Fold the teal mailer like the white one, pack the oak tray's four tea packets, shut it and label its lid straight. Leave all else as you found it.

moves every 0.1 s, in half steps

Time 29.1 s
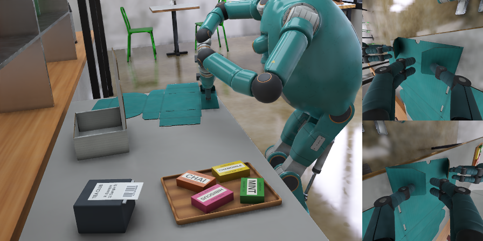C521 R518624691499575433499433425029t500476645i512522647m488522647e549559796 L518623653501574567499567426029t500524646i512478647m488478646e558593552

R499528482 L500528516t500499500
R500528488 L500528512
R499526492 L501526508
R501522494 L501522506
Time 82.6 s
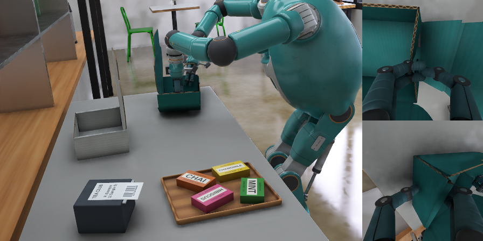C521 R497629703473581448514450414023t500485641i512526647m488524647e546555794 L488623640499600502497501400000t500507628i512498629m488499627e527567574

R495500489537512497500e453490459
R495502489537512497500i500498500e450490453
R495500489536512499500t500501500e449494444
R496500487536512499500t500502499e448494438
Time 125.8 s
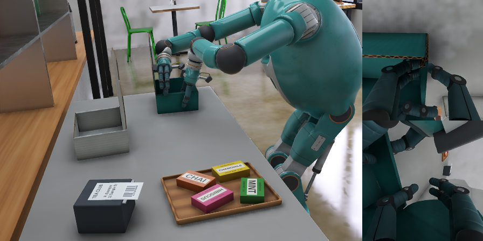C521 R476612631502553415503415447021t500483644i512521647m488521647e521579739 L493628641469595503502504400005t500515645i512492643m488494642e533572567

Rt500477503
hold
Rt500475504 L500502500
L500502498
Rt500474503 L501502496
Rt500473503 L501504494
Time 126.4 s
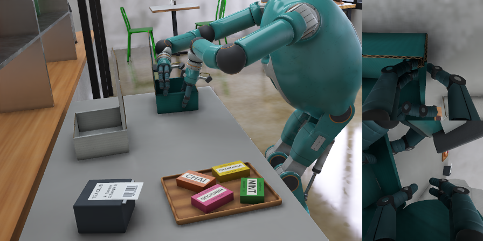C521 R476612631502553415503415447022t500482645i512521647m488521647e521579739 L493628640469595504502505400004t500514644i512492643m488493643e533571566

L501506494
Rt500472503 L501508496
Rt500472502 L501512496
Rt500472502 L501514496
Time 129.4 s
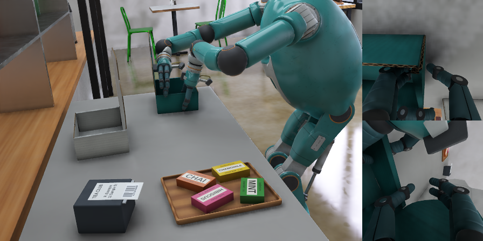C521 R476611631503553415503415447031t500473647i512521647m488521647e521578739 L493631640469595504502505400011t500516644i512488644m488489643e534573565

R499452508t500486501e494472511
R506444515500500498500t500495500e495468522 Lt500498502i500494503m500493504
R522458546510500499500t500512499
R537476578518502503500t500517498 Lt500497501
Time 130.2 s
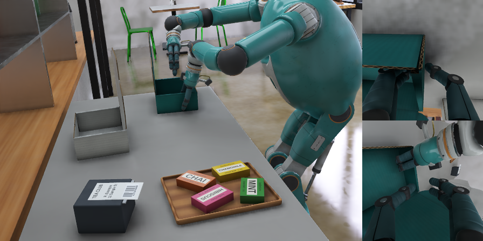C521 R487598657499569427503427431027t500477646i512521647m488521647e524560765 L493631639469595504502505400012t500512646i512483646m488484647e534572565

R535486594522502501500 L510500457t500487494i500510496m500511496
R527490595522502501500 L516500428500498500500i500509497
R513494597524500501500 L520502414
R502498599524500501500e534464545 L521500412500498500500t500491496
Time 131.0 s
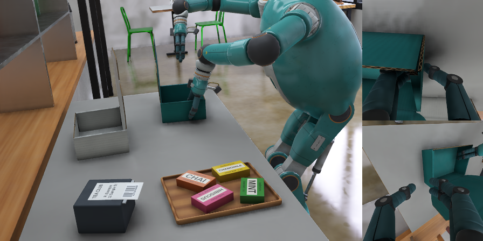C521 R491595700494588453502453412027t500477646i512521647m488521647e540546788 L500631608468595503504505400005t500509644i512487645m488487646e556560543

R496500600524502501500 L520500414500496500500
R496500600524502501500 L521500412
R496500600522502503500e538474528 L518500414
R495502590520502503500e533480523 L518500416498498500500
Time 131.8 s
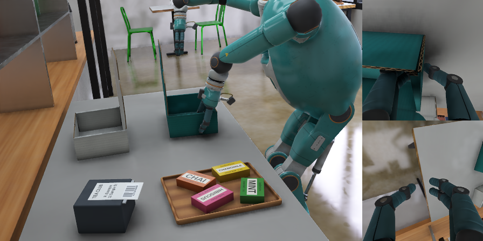C521 R490595730492596474502474404027t500477646i512521647m488521647e550540796 L508630571468595502508505400005t500509644i512487645m488487646e582537535

L520498414500498500500
L517500426t500494497i500505498m500506498
L510500457t500499500i500501500m500501500
L502500486498498500500t500501500i500499500m500499500
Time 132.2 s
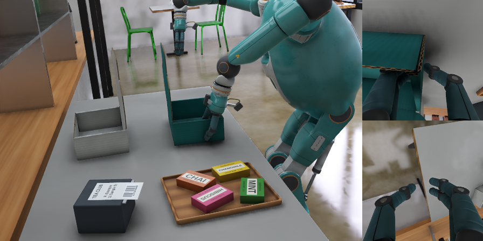C521 R490595729492596474502474403027t500477646i512521647m488521647e550540796 L512630557468595503508506401006t500509644i512486646m488486646e587530536

Lt500502500i500497500m500498500
Lt500503500i500496500m500497500
Lt500507500i500495500m500494500
Lt500509500i500495500
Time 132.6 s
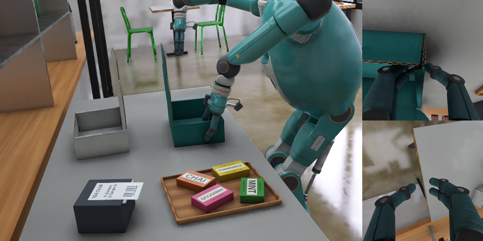C521 R490595729492596474502474403027t500477646i512521647m488521647e550540796 L512630556468595501509505401014t500513644i512482646m488483646e587530536

Li500497500
Lt500505501i500499501
Li500499501
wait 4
L502498500
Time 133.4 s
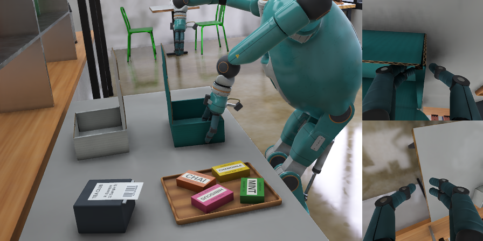C521 R490595729492596474502474403027t500477646i512521647m488521647e550540796 L512630556468595502509505401025t500522645i512479647m488479646e587530536

L504498501
hold
hold
hold
L508474499
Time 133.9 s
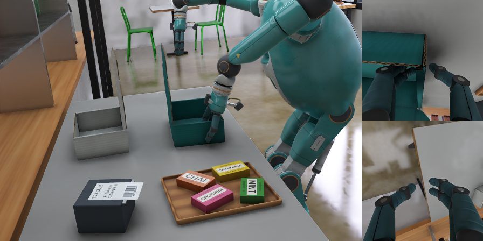C521 R490595729492596474502474403027t500477646i512521647m488521647e550540796 L512630557468595502509505401025t500522645i512479647m488479646e587530536

L516448498
L520436499e538456514
L520436501
L520440499
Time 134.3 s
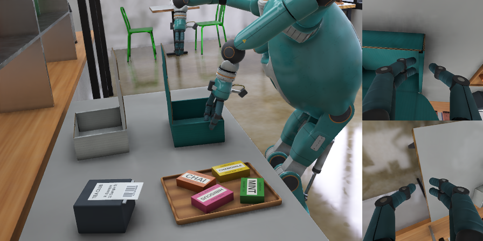C521 R490595730491596474502474404027t500477646i512521647m488521647e550540796 L516618556468595501509505401025t500522645i512479647m488479646e595521539

L516440502500500498500t500505500i500496500m500496500
L487444522499500490500t500513500i500488500m500487500
L458452542499500480500t500520500i500480500m500480500
L442458554497498475500t500517500i500482500m500482500
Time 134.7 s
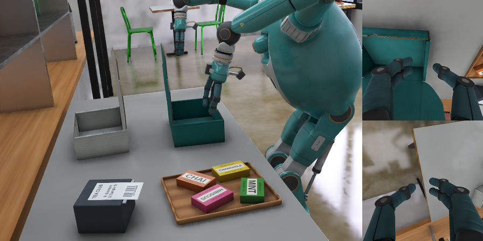C521 R490595730492596474502474404027t500477646i512521647m488521647e550540796 L514606561475597501509503400048t500533646i512468647m488468647e594521539

L444460551497498477500
L468474530498498486500
L488490510t500502500
hold
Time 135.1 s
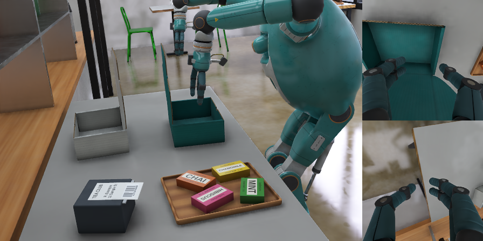C521 R490596729492596474502474403027t500477646i512521647m488521647e550540796 L507600568486599499510500401069t500543646i512457647m488457646e582532537

hold
hold
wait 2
L500502498
hold
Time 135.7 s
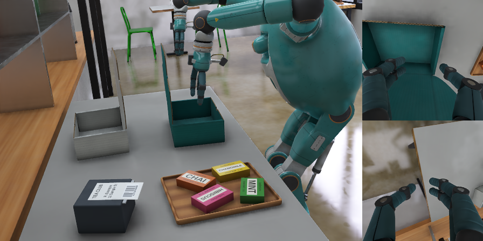C521 R490595729492596474502474404027t500477646i512521647m488521647e550540796 L507600567486599499510500401070t500544646i512457647m488457646e582532537

hold
hold
B500501500
B499504501
L500500500 B497508502
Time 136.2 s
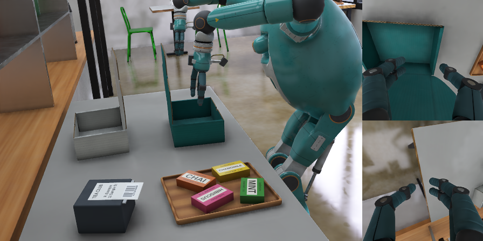C521 R490596728492596474502474404027t500477646i512521647m488521647e550540795 L507600566486599499511500401070t500544646i512457647m488457646e582532536

B495512503
B493516504
B492520504
B491524505
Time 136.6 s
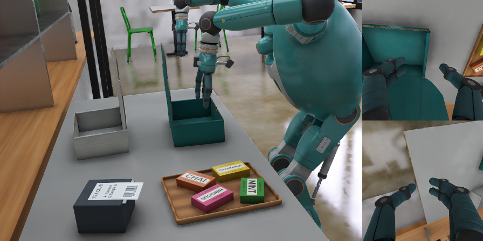C521 R493596720492596474503474404027t500477646i512521647m488521647e551540788 L511600558486599499512500401070t500544646i512457647m488457646e586532529

B490528506
B488530507
B487533508
B487534508
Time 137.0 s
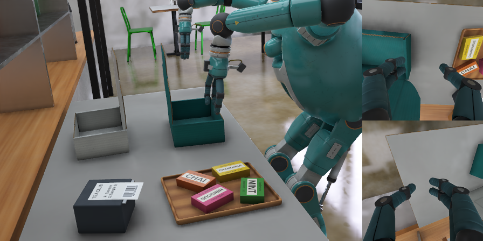C521 R497595703493596473505474404027t500477646i512521647m488521647e554540774 L519600542486599498514500401070t500544646i512457647m488457646e594532515

B486536508
B485537508
B485538509
B485538509
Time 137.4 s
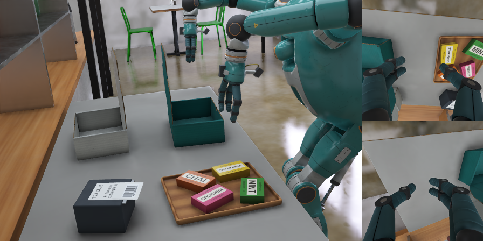C521 R502595684493596473507474404027t500477646i512521647m488521647e557540756 L529600523486599498517500401070t500544646i512457647m488457646e604532499

B485538509
B485538508
B486536508
R500500500 B487534508
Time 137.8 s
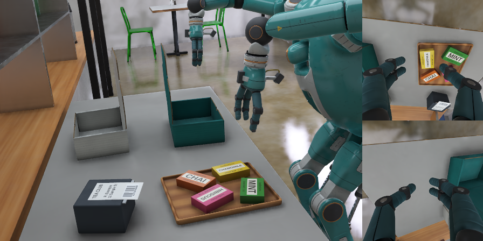C521 R509595665494596473510474404027t500477646i512521647m488521647e562540738 L539600505486599498519501402070t500544646i512457647m488457646e615532483

B488532507
B489529506
B490527506
B491523506
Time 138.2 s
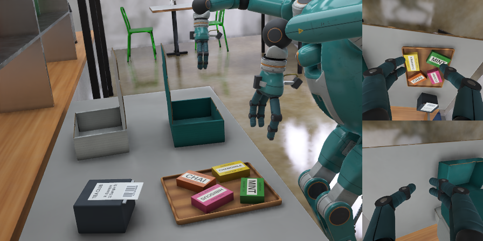C521 R513595650494596473512474404027t500477646i512521647m488521647e565540724 L547600491486599498521501402070t500544646i512457647m488457646e624532470

B492520505
B493516503
B495512502
B497507502
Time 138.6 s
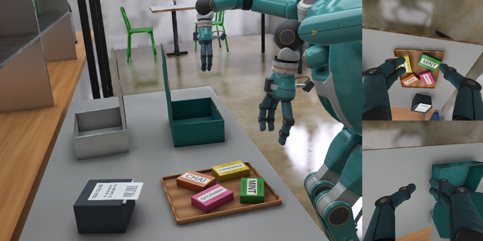C521 R516595643495596473513474404027t500477646i512521647m488521647e568540716 L551600484486599498522501402070t500544646i512457647m488457646e629532462

B499503501
hold
hold
hold
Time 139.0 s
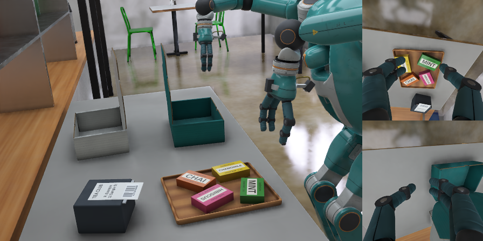C521 R516596643495596473513474404027t500477646i512521647m488521647e568540716 L551600484486599497522500402070t500544646i512457647m488457646e630532462

hold
L471508502500514498500
L445516504499528496500
L431520504499532494500
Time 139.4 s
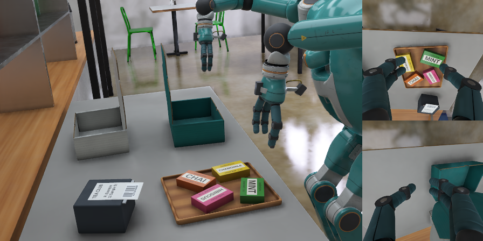C521 R516596643495596473513474404027t500477646i512521647m488521647e568540716 L544602484488599499509500400070t500544646i512457647m488457646e624538461

L431518504497532493500
L433518505497534495500
L435518505499534496500
L435518505499532496500
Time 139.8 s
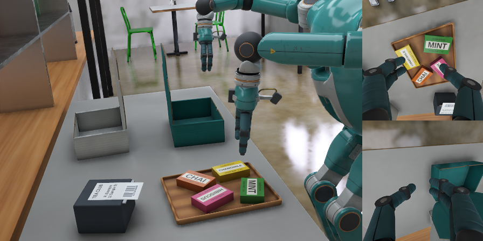C521 R516595643495596473513474404027t500477646i512521647m488521647e568540715 L529606485492600501484500401070t500544646i512457647m488457646e608550463

L432518507497532495500
L433518505497532495500
L435518505497532495500
L435518505497534495500
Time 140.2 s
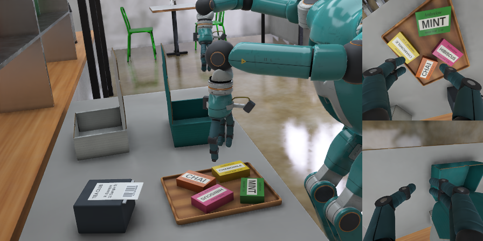C521 R516596643495596473513474404027t500477646i512521647m488521647e568540715 L515610487496600501460499408070t500544646i512457647m488457646e592557471

L433520505499534496500
L435520505499532496500
L439518505497530495500
L461510503498520498500
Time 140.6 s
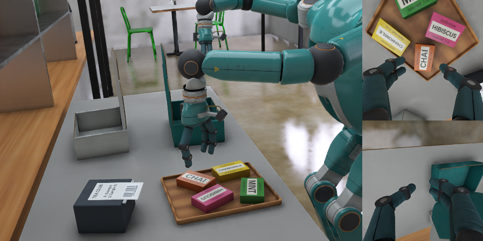C521 R516596643495596473513474404027t500477646i512521647m488521647e568540715 L501614488500600501440501420070t500544646i512457647m488457646e577560483

L486502500
hold
hold
hold
hold
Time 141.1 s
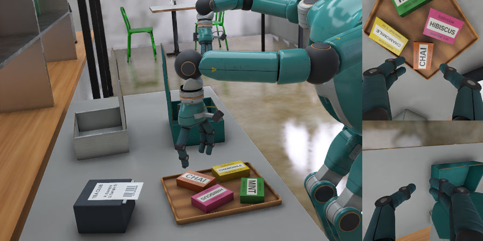C521 R516596643495596473513474404027t500477646i512521647m488521647e568540715 L501614488500600500439500421070t500544646i512457647m488457646e575560485

hold
L500498500
hold
hold
hold
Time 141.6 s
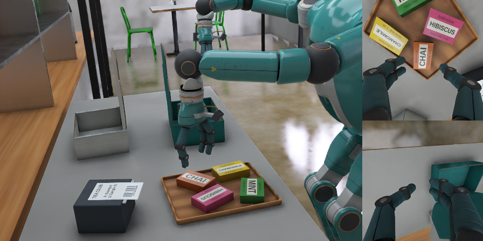C521 R516596643495596473513474404027t500477646i512521647m488521647e568540715 L501613488500600500439500420070t500544646i512457647m488457646e575560485

L498530502
L496560501
L496568499e497524508
L496556499
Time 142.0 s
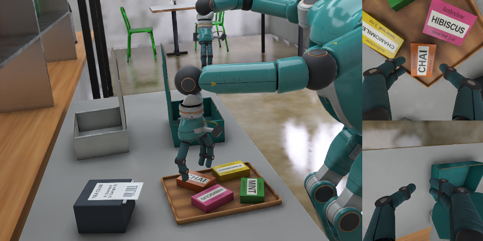C521 R516596643495596473513474404027t500477646i512521647m488521647e568540715 L500624488500600501439501420070t500544646i512457647m488457646e575564486

L498546500
L500540500
L500524500
hold
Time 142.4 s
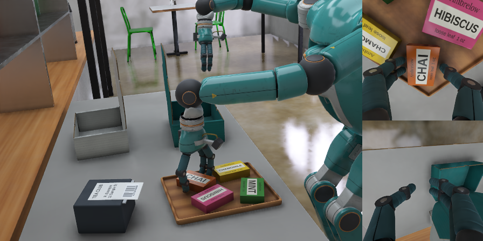C521 R516596643495596473513474404027t500477646i512521647m488521647e568540715 L500631488500600501439501420070t500544646i512457647m488457646e574567488

hold
Lt500496500i500504500m500504500
Lt500495500i500505500m500505500
Lt500495500i500505500m500505500
Lt500495500i500505500m500505500
Lt500495500i500505500m500505500
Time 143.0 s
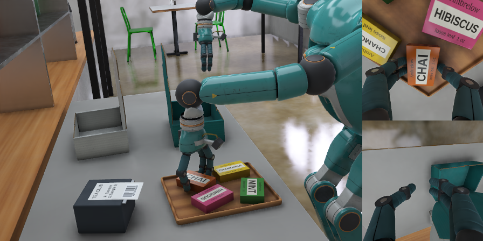C521 R516596643495596473513474404027t500477646i512521647m488521647e568540715 L500631488500600501439500420059t500538646i512462647m488462646e574567488

Lt500495500i500505500m500505500
Lt500499500i500505500m500505500
Lt500498500i500502500m500501500
Lt500494499i500503499m500503500
Lt500490498i500505499m500505499
Lt500490498i500506499m500506499
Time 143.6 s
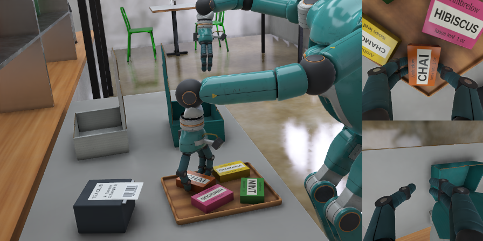C521 R516596643495596473513474404027t500477646i512521647m488521647e568540715 L500631488500600501439500420053t500535646i512465647m488465647e574567488

Lt500490498i500508499m500507499
hold
hold
L504454501
L508408503500496500500
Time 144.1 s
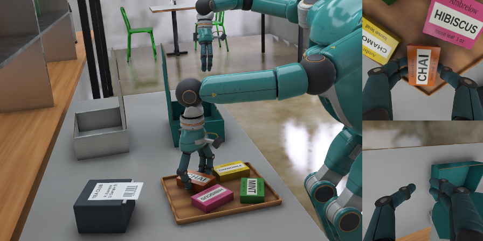C521 R516596643495596473513474404027t500477646i512521647m488521647e568540715 L500628488500600501439501420052t500535645i512466647m488465647e575566487

L515388506500488500500
L522400513500484500500
L519426537500482500500
L511454564500480498500e498482502
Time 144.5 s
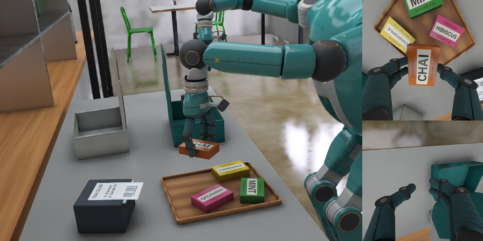C521 R516595643495596473513474404027t500477646i512521647m488521647e568540715 L504607492499600500448500414052t500535645i512466647m488465647e578557482

L503478591500480498500e486490514
L497492607502480500500
L496500613502482500500
L496500613500480498500
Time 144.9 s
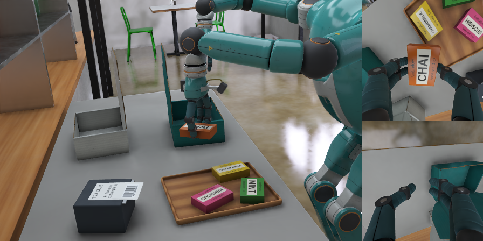C521 R516596643495596473513474404027t500477646i512521647m488521647e568540715 L504604513499600500461500408052t500535645i512466647m488465647e574557487

L496500615502480498500
L496500615502480500500
L496500613502480500500
L496500611500482498500
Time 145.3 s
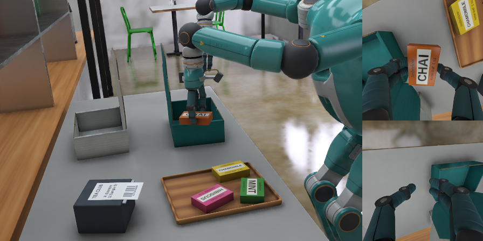C521 R516596643495596473513474404027t500477646i512521647m488521647e568540715 L503604537500600500475500403052t500535645i512466647m488465647e566559498

L496500613500482500500e464498568
L496502613500480500500e468496570
L496500613502480500500
L498502611502480500500
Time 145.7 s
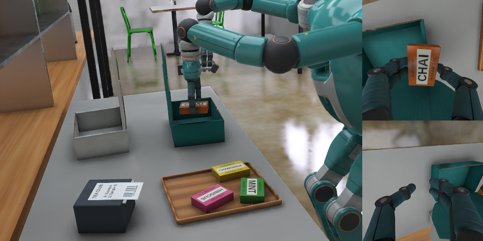C521 R516596643495596473513474404027t500477646i512521647m488521647e568540715 L503604562500600500490500401052t500535645i512466647m488465647e558559513

L496500611502480500500
L496500611500482500500
L497504609500482500500
L498514597500482500500
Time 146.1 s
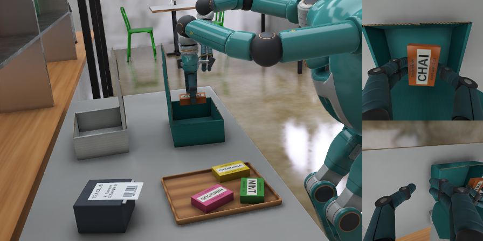C521 R516596643495596473513474404027t500477646i512521647m488521647e568540715 L502605585500600500504500400052t500535645i512466647m488465647e554559533

L498540570502488500500
L498570540500494502500
L499594518
L499602506e507546509
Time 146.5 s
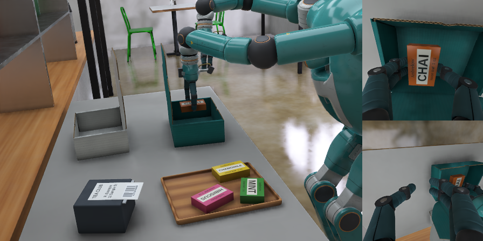C521 R516596643495596473513474404027t500477646i512521647m488521647e568540715 L502618596500600500510500401052t500535645i512466647m488465647e555565544

L500588500e508538503
L500564498t500493499i500506499m500506499
L500534498t500498500i500502500m500502500
Lt500501500i500499500m500499500
